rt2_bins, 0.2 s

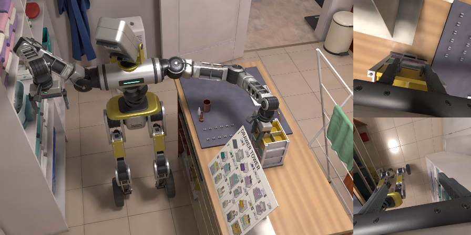R 322 -336 457, 0 0 -100, 0 -100 0, 110. L 406 537 172, 0 -17 -99, -100 -3 0, 53. Base. Camera 1485 -52 1547, -67 13 -73, 20 98 -1

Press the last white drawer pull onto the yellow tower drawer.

0 128 128 128 128 128 128 0 128 131 128 128 128 128 154 128 128 128
